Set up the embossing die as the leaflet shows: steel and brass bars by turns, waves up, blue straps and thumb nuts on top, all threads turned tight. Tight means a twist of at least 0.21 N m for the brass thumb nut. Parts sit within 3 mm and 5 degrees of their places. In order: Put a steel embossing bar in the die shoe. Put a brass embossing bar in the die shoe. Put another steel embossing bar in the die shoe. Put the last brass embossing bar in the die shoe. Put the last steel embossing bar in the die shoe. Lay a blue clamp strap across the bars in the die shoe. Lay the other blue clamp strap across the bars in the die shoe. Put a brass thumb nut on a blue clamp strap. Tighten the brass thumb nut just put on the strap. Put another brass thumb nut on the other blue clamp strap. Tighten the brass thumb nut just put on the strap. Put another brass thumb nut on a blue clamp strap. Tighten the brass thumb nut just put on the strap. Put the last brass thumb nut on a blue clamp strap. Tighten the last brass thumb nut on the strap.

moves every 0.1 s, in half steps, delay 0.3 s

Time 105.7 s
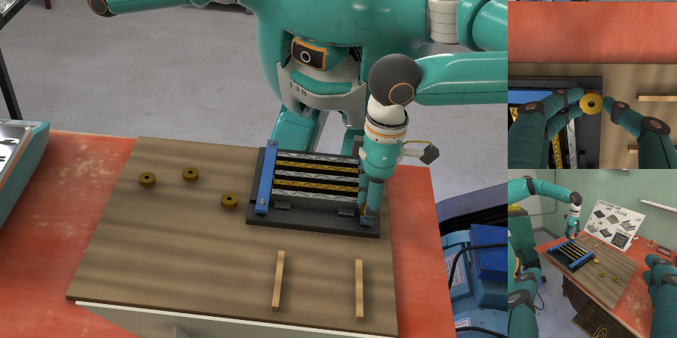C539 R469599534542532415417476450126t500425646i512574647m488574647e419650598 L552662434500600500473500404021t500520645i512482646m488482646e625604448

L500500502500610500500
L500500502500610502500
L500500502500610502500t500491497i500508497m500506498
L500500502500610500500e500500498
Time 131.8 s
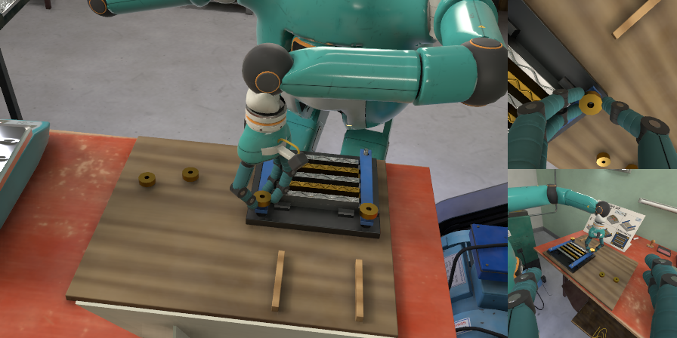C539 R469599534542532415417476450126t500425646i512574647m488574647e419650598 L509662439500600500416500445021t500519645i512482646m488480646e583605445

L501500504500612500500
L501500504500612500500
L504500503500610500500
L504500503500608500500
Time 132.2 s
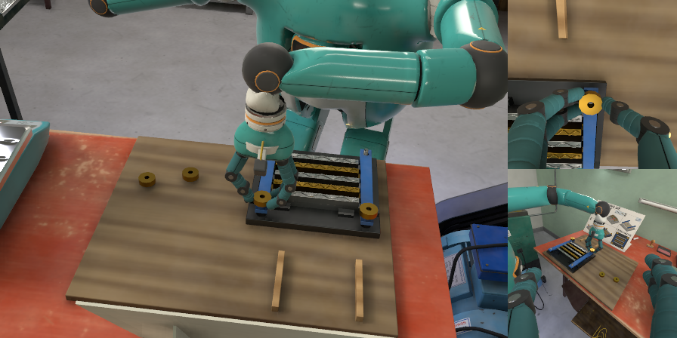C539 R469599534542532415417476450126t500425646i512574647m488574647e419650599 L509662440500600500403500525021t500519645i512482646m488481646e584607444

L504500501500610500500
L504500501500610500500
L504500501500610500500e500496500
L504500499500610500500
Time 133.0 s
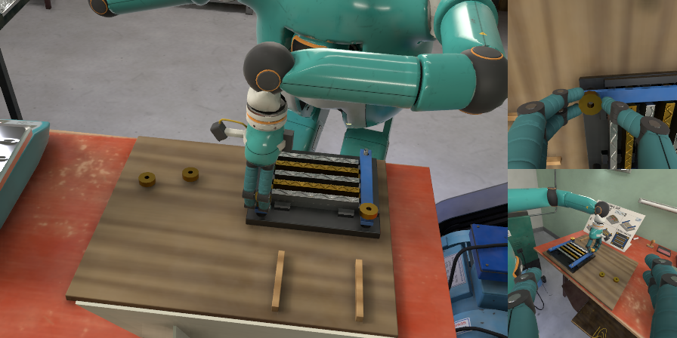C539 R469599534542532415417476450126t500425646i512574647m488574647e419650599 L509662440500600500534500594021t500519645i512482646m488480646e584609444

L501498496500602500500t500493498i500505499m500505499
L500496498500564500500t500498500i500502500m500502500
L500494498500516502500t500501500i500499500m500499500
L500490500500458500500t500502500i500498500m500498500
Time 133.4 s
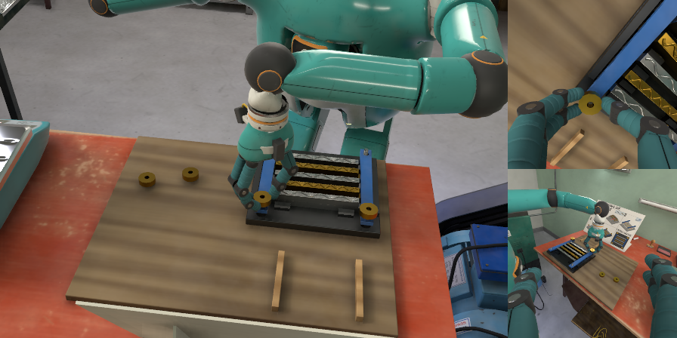C539 R469599534542532415417476450126t500425646i512574647m488574647e419650599 L510662440500600500592500540021t500519645i512482646m488480646e584610444

L498488500500412500500t500503499i500497499m500497499
L498494502500394500500t500504500i500496500m500496500
L500498502500390500500t500505500i500496500m500497500e502490500
L500500502500390498500i500496500
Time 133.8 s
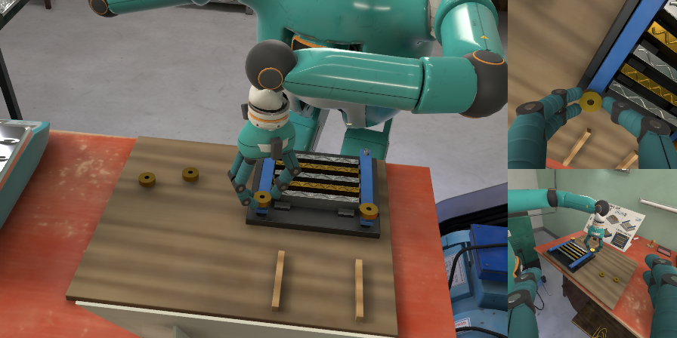C539 R469599534542532415417476450126t500425646i512574647m488574647e419650599 L510661440500600500590500544025t500521645i512480646m488478646e584610444

L500500500502390498500
L498500500500390500500i500498500m500499500
L498500500500390500500m500499501
L498500502500392500500
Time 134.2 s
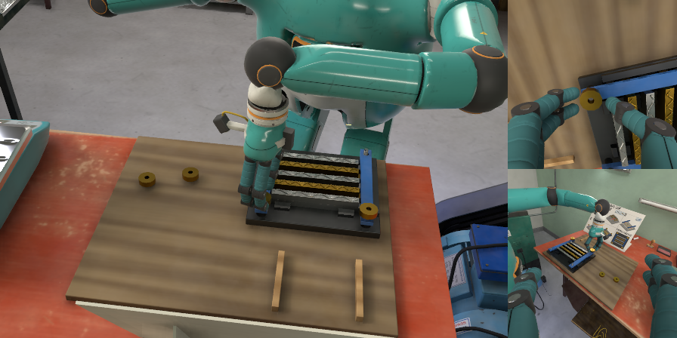C539 R469599534542532415417476450126t500425646i512574647m488574647e419650599 L510660440500600500528500596033t500526645i512476646m488476646e584608444

L498500500500390498500e500490502
L500500500500390498500
L500500500500390500500
L498500498500390500500
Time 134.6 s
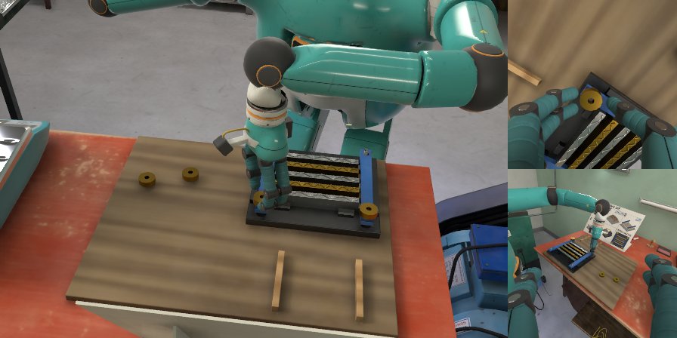C539 R469599534542532415417476450126t500425646i512574647m488574647e419650599 L509660440500600500449500586035t500526645i512474646m488474647e584608444

L498500498500390498500
L500500500500392498500
L500500500500392500500e500484502
L500500498500390500500
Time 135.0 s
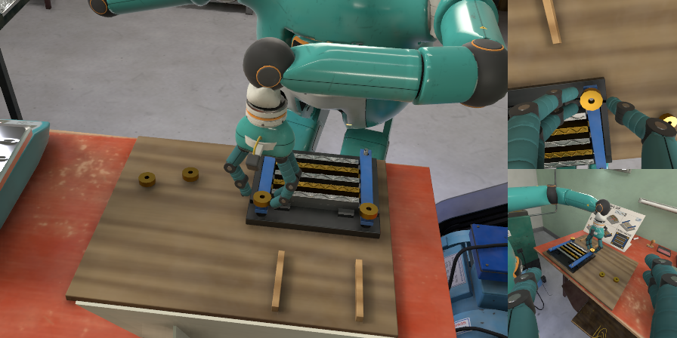C539 R469599534542532415417476450126t500425646i512574647m488574647e419650599 L509660440500600500402500519035t500526645i512474646m488474647e584606444

L500500498500390500500
L502502498500390498500
L502500498500390498500
L502500500500392498500
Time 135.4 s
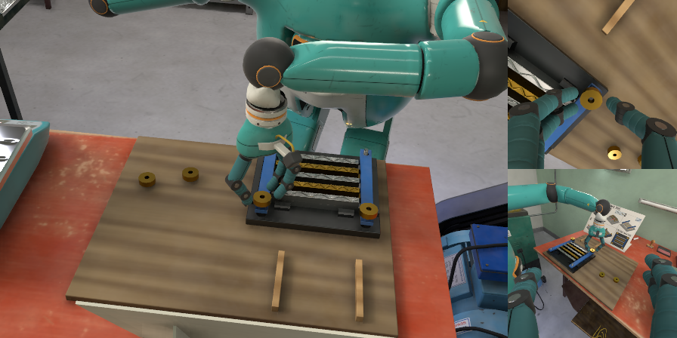C539 R469599534542532415417476450126t500425646i512574647m488574647e419650599 L509660440500600500419500441035t500526645i512474646m488474647e584603445

L502500500500392500500
L500500500500390500500
L502500500500390498500
L502502500500390498500e501484504
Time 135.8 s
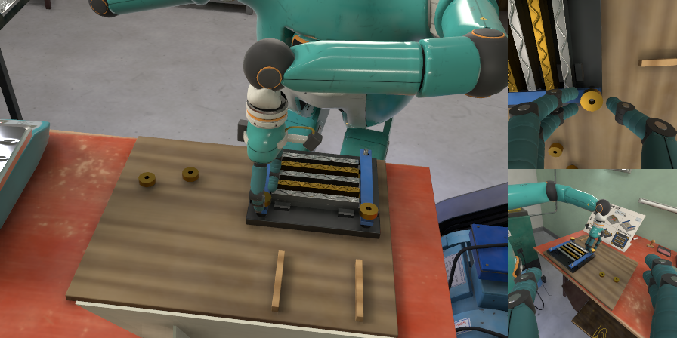C539 R469599534542532415417476450126t500425646i512574647m488574647e419650599 L509660440500600500488500401035t500526645i512474646m488474647e584602445

L502506500500390500500t500496500i500503501m500505500
L502508502500390500500t500495500i500504501m500506500
L500506502500398500500i500504500
L500504500500436500500t500495500i500506500m500505500
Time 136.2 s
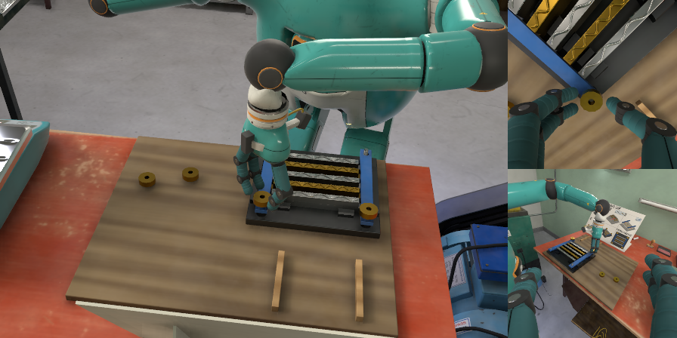C539 R469599534542532415417476450126t500425646i512574647m488574647e419650599 L510661440500600500565500424035t500526645i512474646m488475647e584600445

L500502500t500499500i500501500m500501500
Lt500497499i500503499m500504499
Lt500496498i500503499m500505498
Lt500497499i500502499m500504498
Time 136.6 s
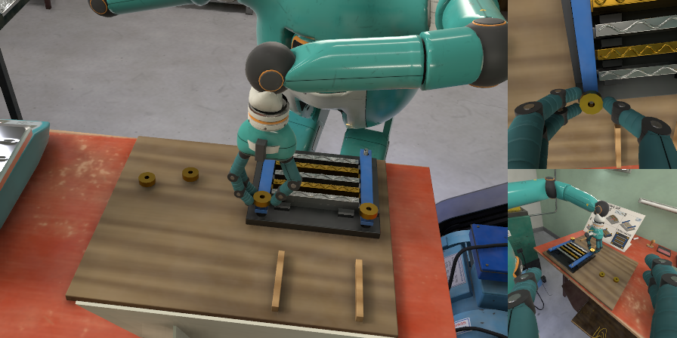C539 R469599534542532415417476450126t500425646i512574647m488574647e419650599 L510662440500600500597500474024t500521645i512479647m488480647e584598446

L500500500500504500500t500496499i500503499m500505498
L500500500500540500500t500495499i500503499m500506499
L500500500500584500500t500494498i500504499m500507498
L498500498500606500500t500493498
L498500500500610500500
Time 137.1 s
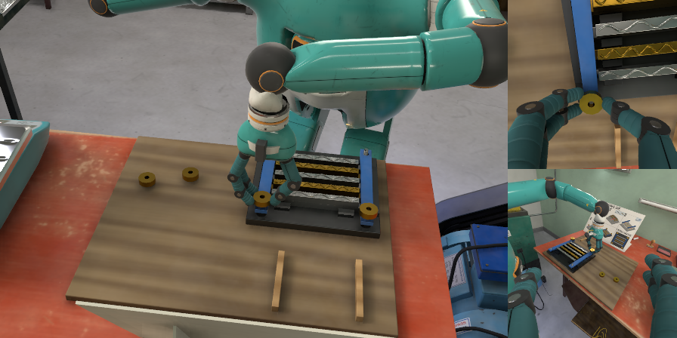C539 R469599534542532415417476450126t500425646i512574647m488574647e419650599 L510662440500600500595500469022t500520645i512481646m488480646e584599446

L498500500500610500500t500493498i500504499m500508498
L498500500500610502500t500491497i500505499e500504498
L498500500500610502500t500490497m500509498
L498500500500610500500m500509497
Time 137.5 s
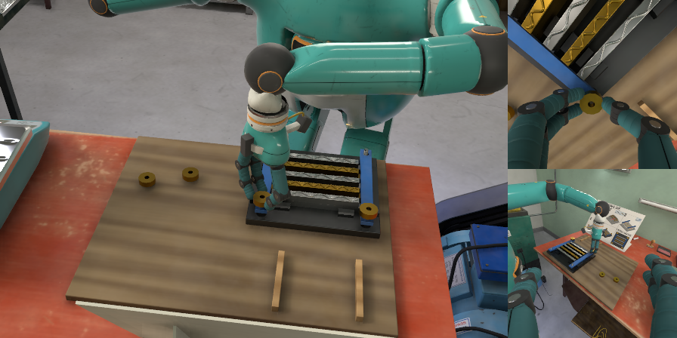C539 R469599534542532415417476450126t500425646i512574647m488574647e419650599 L510662440500600500546500411021t500520645i512482646m488481646e584601445

L498500502500610500500i500505498
L498500502500610502500
L500500502500608502500
L500500502500610500500
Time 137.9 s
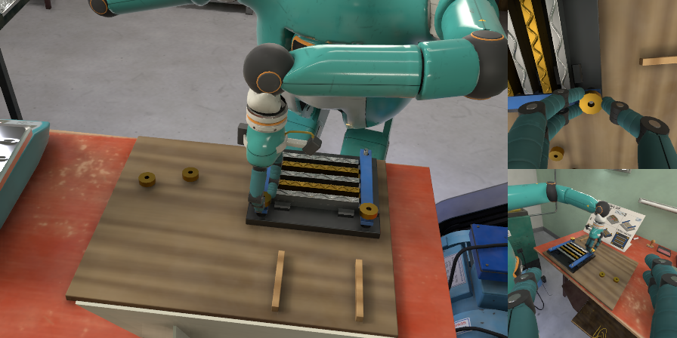C539 R469599534542532415417476450126t500425646i512574647m488574647e419650599 L509662439500600500465500406020t500519645i512482646m488481647e584603445

L500500502500610500500
L500500502500610500500e500502500
L499500504500610502500
L500500502500610502500
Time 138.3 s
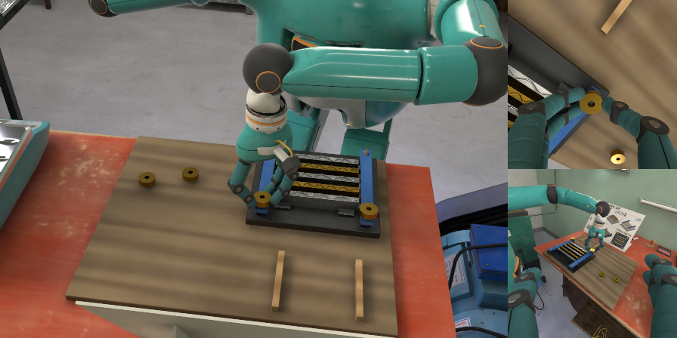C539 R469599534542532415417476450126t500425646i512574647m488574647e419650599 L509662440500600500408500462020t500519645i512483646m488481647e584605445

L502500502500610500500
L502500502500610500500
L502500502500610500500t500492497m500508498
L502500502500610500500t500491496
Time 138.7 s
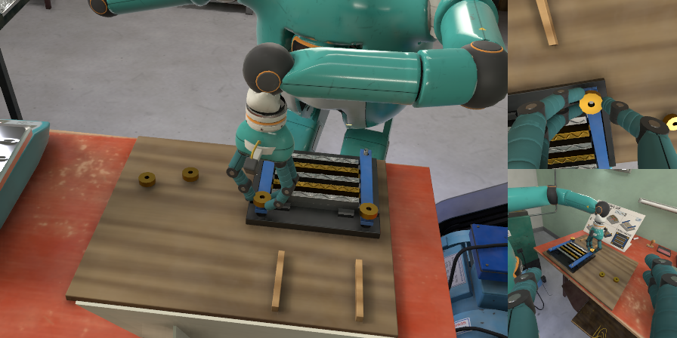C539 R469599534542532415417476450126t500425646i512574647m488574647e419650599 L509662440500600500409500542020t500519645i512483646m488481647e584607444

L502500502500610502500e504502499
L502500500500610502500m500509497
L502500500500610500500
L502500500500608500500
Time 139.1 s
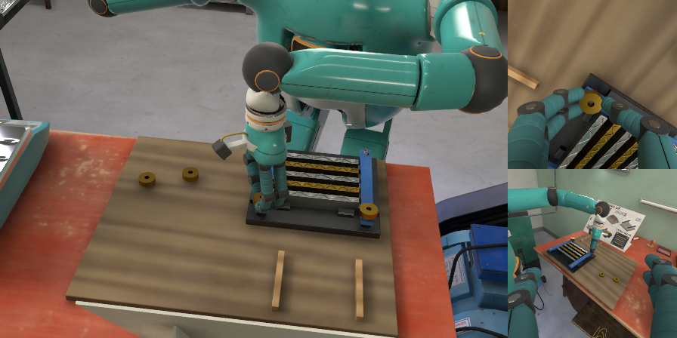C539 R469599534542532415417476450126t500425646i512574647m488574647e419650599 L509662440500600500470500595020t500519645i512482646m488481647e584608444

L502500498500608500500
L502500498500610500500
L502500498500610500500e500500500
L500500498502606500500t500494498i500504499m500506498
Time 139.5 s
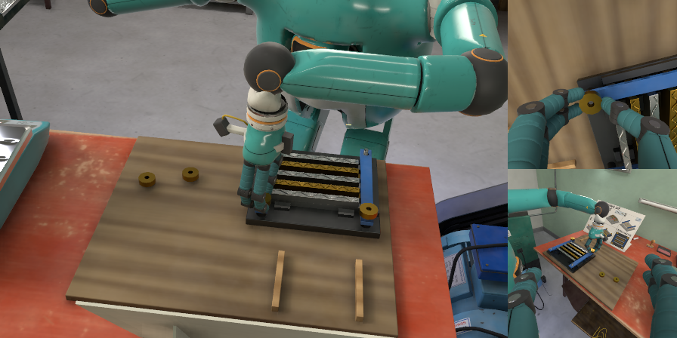C539 R469599534542532415417476450126t500425646i512574647m488574647e419650599 L509662440500600499550500587020t500519645i512482646m488481647e584609444

L500498498502568500500t500498499i500501499m500502499
L500496500500520500500t500501500i500499500m500499500
L500492500498462500500t500502500i500498500m500498500
L500488500500414500500t500503500i500497500m500497500
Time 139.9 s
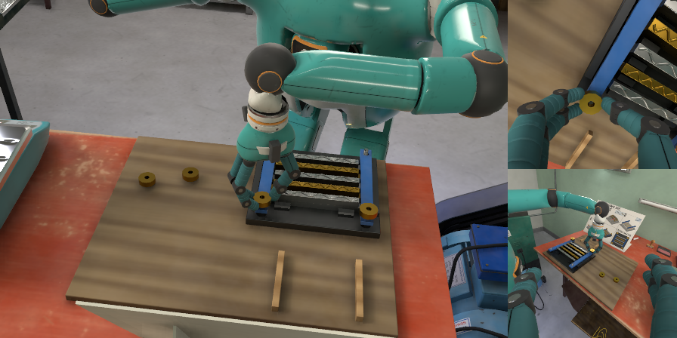C539 R469599534542532415417476450126t500425646i512574647m488574647e419650599 L510663440500600500596500527021t500519645i512482646m488481647e584610444

L500492502500392500500t500504500i500496500m500496500
L500498502500388498500t500504500i500495500m500495500
L498502502500386498500t500504501i500496501e498492502
L498500500500386500500
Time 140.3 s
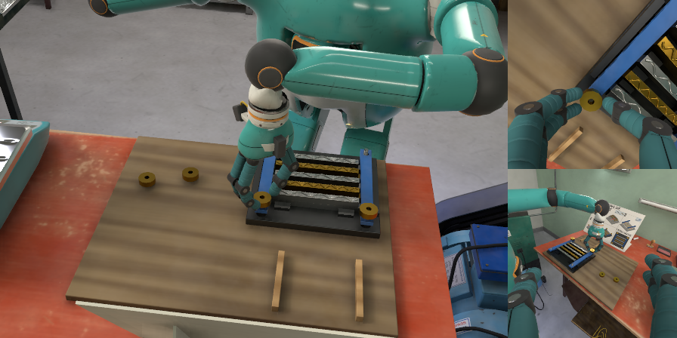C539 R469599534542532415417476450126t500425646i512574647m488574647e419650599 L510661440500600500580500561026t500522645i512479646m488478647e584609444

L498498500500386500500
L500500500500386500500t500501500i500499500
L498502500500388500500
L498500500500388498500e500490502
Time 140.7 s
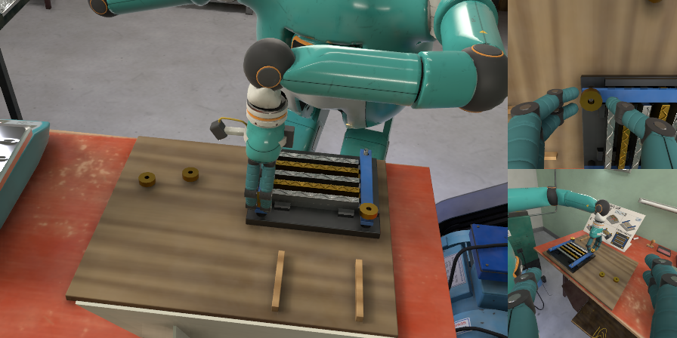C539 R469599534542532415417476450126t500425646i512574647m488574647e419650599 L509661440500600500506500600035t500526646i512475647m488474647e584608444

L498500500500386498500
L500500500500386500500
L500500498500388500500
L500500498500388500500
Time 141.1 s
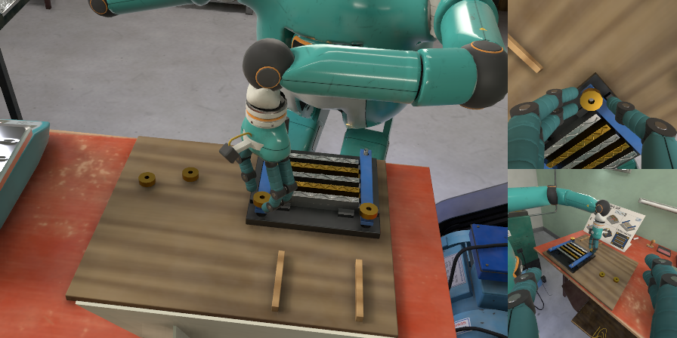C539 R469599534542532415417476450126t500425646i512574647m488574647e419650599 L509661440500600500429500570036t500527646i512474646m488474647e584607444

L500500500500386498500e500488502
L500500500500388498500
L500500498500386500500
L500500498500386500500
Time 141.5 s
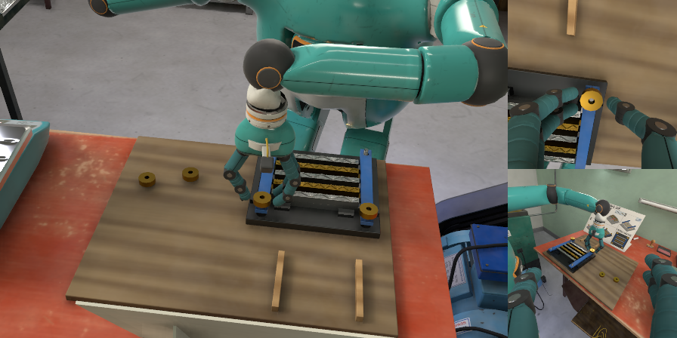C539 R469599534542532415417476450126t500425646i512574647m488574647e419650599 L509661440500600500400500493036t500527646i512474646m488474647e584605445

L500502498500388498500
L500506498500386498500t500496500i500503500m500504500e500488502
L502508500500386500500t500495500i500505500m500506500
L502508500500392500500t500495500
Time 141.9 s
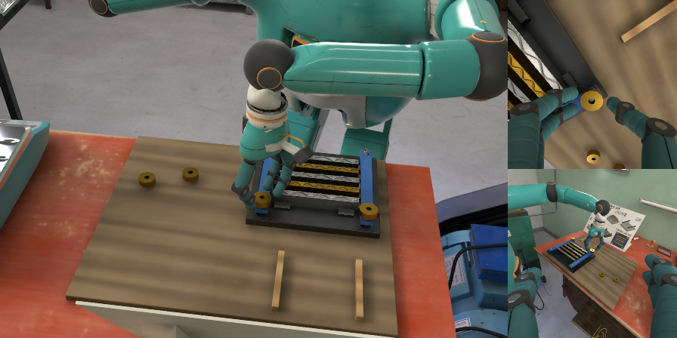C539 R469599534542532415417476450126t500425646i512574647m488574647e419650599 L509661440500600500440500420036t500527646i512474646m488474647e584603445

L502504500500430500500t500495500i500505500m500506500
Lt500496500i500505500
L500500500t500496499i500502500m500503499
Lt500493498i500504499m500506498
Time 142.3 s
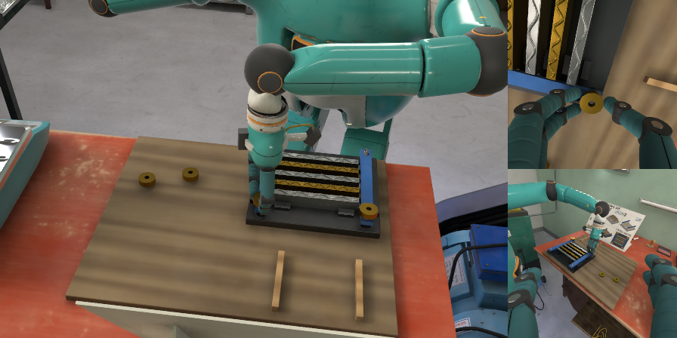C539 R469599534542532415417476450126t500425646i512574647m488574647e419650599 L509663440500600500516500401026t500522646i512478646m488479647e584602445

L500500500500504500500t500490496i500506498m500508497
L500500500500542500500t500485493i500510496m500512495
L500500500500588500500t500483493i500511496m500514495
L498500502500610500500t500482493i500512496m500516495
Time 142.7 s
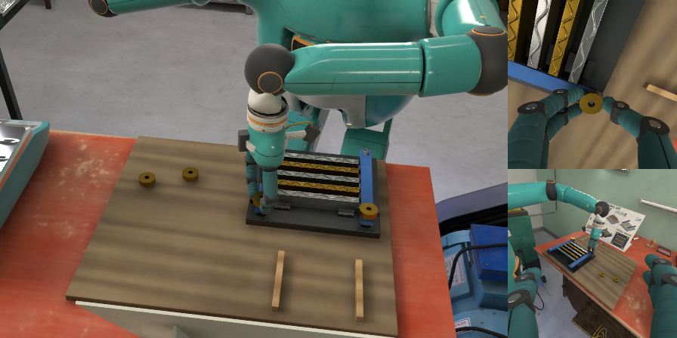C539 R469599534542532415417476450126t500425646i512574647m488574647e419650599 L509662440500600500520500402022t500520646i512482646m488481647e584601445

L498500502500614500500t500481492i500513495m500516494
L500500502500614500500t500479490i500515494m500518493
L500500502500614502500t500476489i500517494m500520492e498500500
L500500502500614502500t500475488i500517493
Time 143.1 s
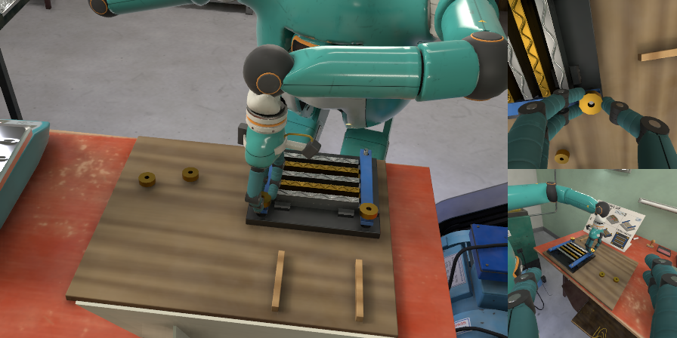C539 R469599534542532415417476450126t500425646i512574647m488574647e419650599 L509663440500600500458500409019t500519645i512483646m488482646e584603445

L500498502500614502500m500520492
L500498502500616500500
L500498502500614500500
L502498502500614502500
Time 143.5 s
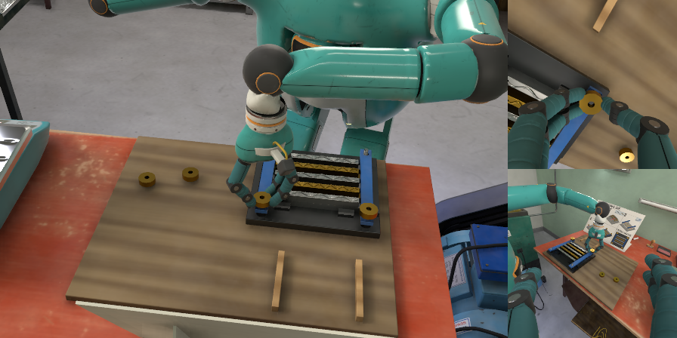C539 R469599534542532415417476450126t500425646i512574647m488574647e419650599 L509663440500600500404500473018t500518645i512483646m488482646e584604445

L502498502500614502500
L502498502500614502500t500480491i500513495m500516494
L502498500500614500500t500483493i500511496m500514495
L502498500500614500500
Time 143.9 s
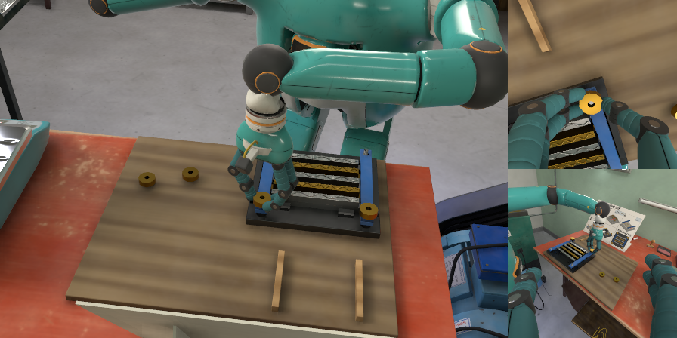C539 R469599534542532415417476450126t500425646i512574647m488574647e419650599 L509663440500600500417500556018t500518645i512483646m488482646e584607444

L502500500500614500500e500500500
L502500500500594502500t500480491i500514495m500517494
L502500500500574502500t500477490i500516494m500519493
L504500499500564500500t500475488i500518493m500521491
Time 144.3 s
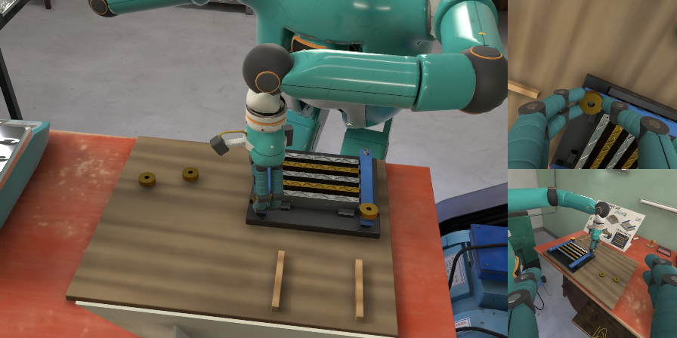C539 R469599534542532415417476450126t500425646i512574647m488574647e419650599 L509663440500600500488500599019t500519645i512483646m488482646e584609444

L504500499500558498500
L505500497500538498500i500515494
Li500517493m500519492
hold
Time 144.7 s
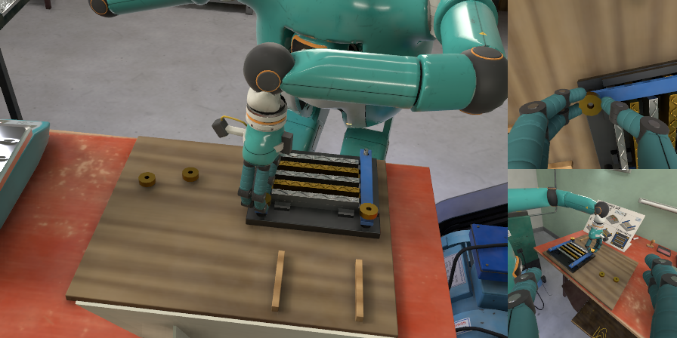C539 R468599534542532415417476450126t500425646i512574647m488574647e419650599 L509663440500600499542501591018t500518645i512484646m488482646e584609444

hold
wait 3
L500500500500516500500
L500500500500532500500
L500500500502538500500
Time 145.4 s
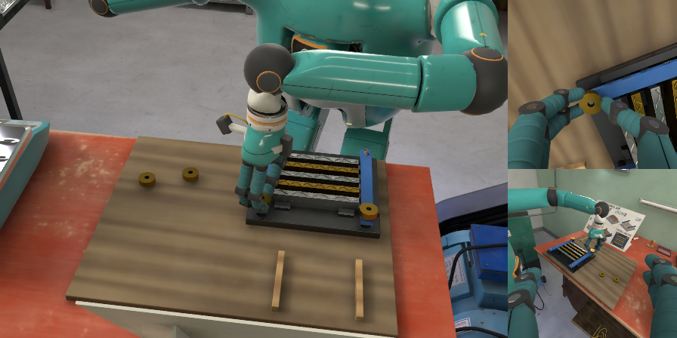C539 R469599534542532415417476450126t500425646i512574647m488574647e419650599 L510663440500600500552500586018t500518645i512483646m488483646e584609444

L500500500502536500500
L498500502500524500500t500476489m500516494
Li500520492
hold
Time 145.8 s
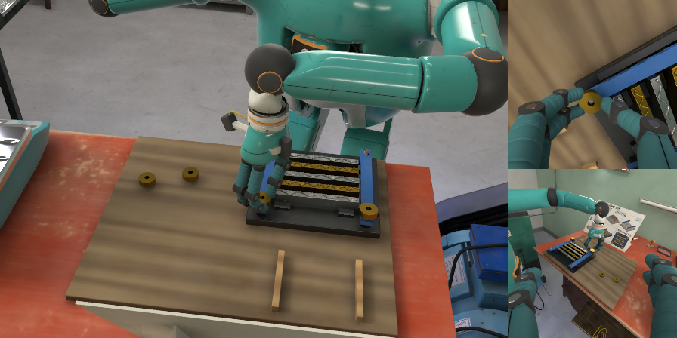C539 R469599534542532415417476450126t500425646i512574647m488574647e419650599 L510663440500600500566500575018t500518645i512482646m488485646e584609444

hold
Lt500487495i500511497m500508497
Lt500499500i500501500m500501500
Lt500501500i500499500m500498500
Lt500502500i500497500m500497500
L497500504
hold
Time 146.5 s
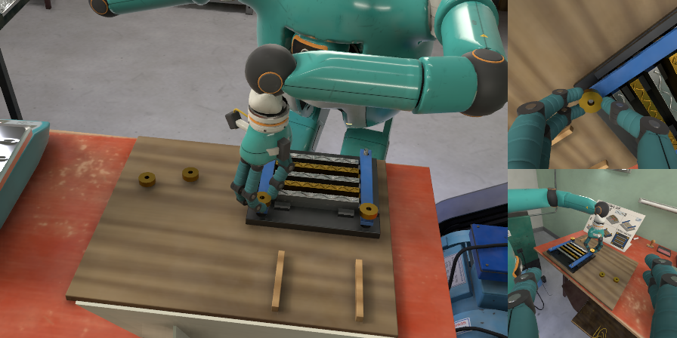C539 R469599534542532415417476450126t500425646i512574647m488574647e419650599 L510663440500600500573500568019t500519645i512481646m488485646e584610444

Lt500501500i500501500
Lt500501499i500501500
L500492502
L500480500t500499500m500501499
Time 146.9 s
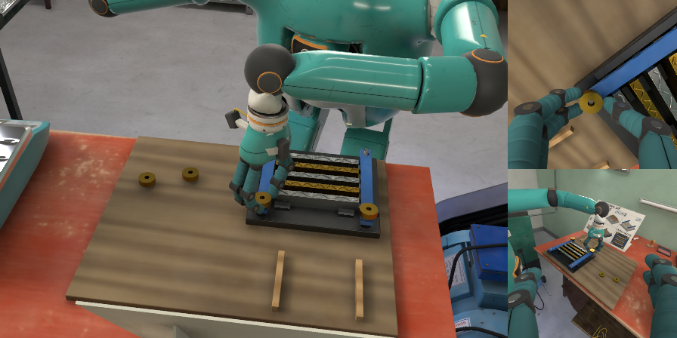C539 R469599534542532415417476450126t500425646i512574647m488574647e419650599 L510663440500600500574500568025t500522645i512478646m488481647e584610444

L495472503500496500500t500505500i500495500m500493499
L484472507500488500500t500505501i500494500m500492499
L465480513500472500500t500505500m500493500
L440490522500452500500m500497501
L415498536500432500500t500502500
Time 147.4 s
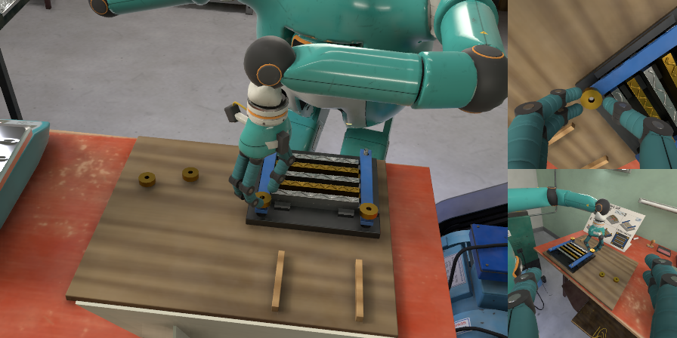C539 R469599534542532415417476450126t500425646i512574647m488574647e419650599 L509659440500600500573500568026t500522645i512478646m488480646e584608444

L393500545500416500500
L380504549500406500500
L377508550498402500500
L386514546498410500500
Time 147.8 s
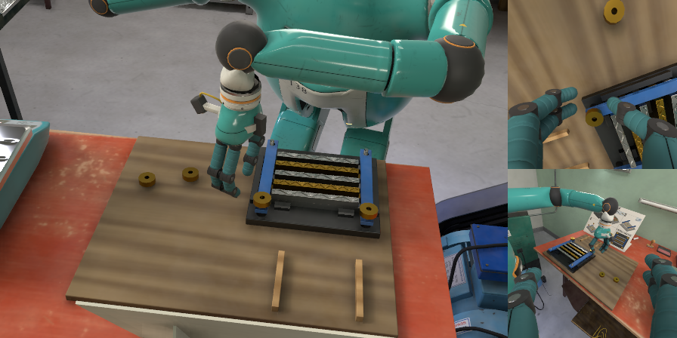C539 R469599534542532415417476450126t500425646i512574647m488574647e419650599 L497656445500600500546500589037t500527645i512473646m488473647e571606448

L400520541498422500500
L425522529500440502500
L451518519500460502500
L474512509498478502500
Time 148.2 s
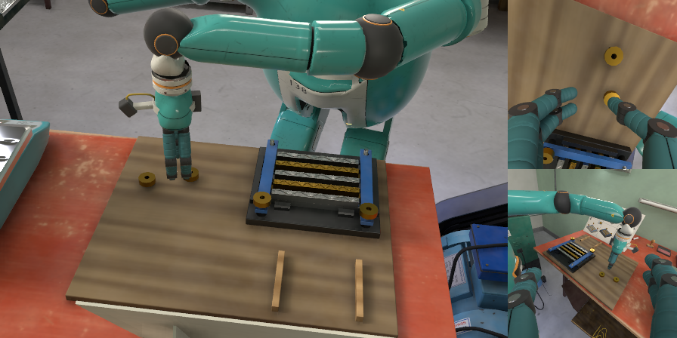C539 R469599534542532415417476450126t500425646i512574647m488574647e419650599 L471658456501600500477500597038t500528645i512473646m488473647e545606464

hold
hold
hold
hold
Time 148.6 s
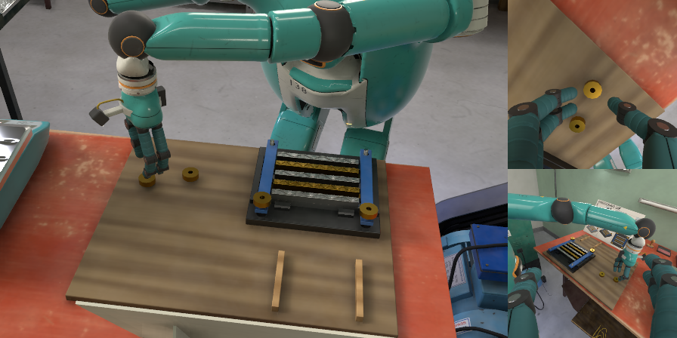C539 R469599534542532415417476450126t500425646i512574647m488574647e419650599 L459662461500600500447500585038t500528645i512473646m488473647e532608479

L500514500
L500528500
L502534500
L502532500
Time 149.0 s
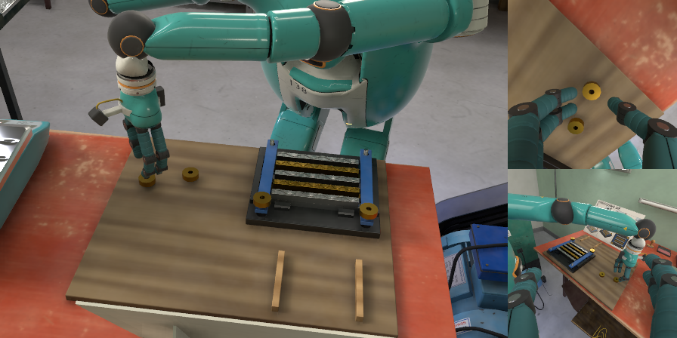C539 R469599534542532415417476450126t500425646i512574647m488574647e419650599 L459662461500600500447500585038t500528645i512473646m488473647e532608478

L500526500
L500518500
L500512500
hold
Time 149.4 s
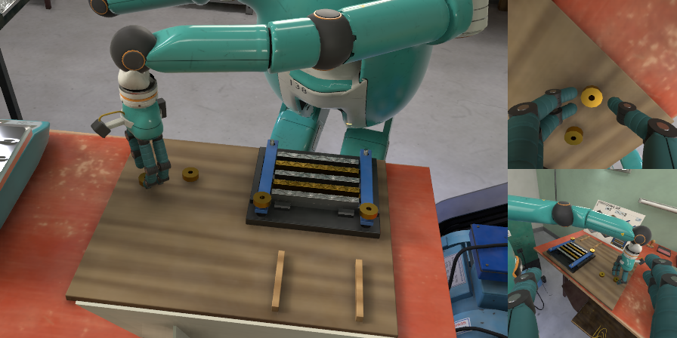C539 R469599534542532415417476450126t500425646i512574647m488574647e419650599 L459669461500600500447500585038t500528645i512473646m488473647e533612477

hold
hold
L500498500
Lt500497500i500503500m500504500
